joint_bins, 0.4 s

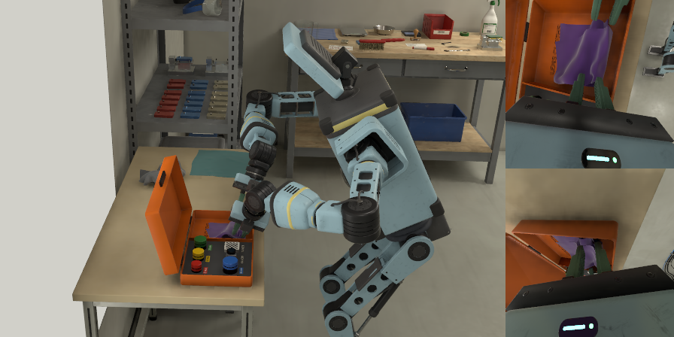R joints 118 -3 -100 96 -117 56 13, 439 197 43, 29 47 -83, -94 -2 -34, 20. L joints 75 84 -56 124 -87 54 -59, 440 314 42, 31 -46 -84, -94 0 -34, 20. Torso joints 393. Base. Camera 379 2057 1052, 1 -91 -41, -100 -3 3

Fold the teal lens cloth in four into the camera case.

142 134 137 131 160 135 118 46 141 129 140 124 147 159 130 46 126 128 128 128
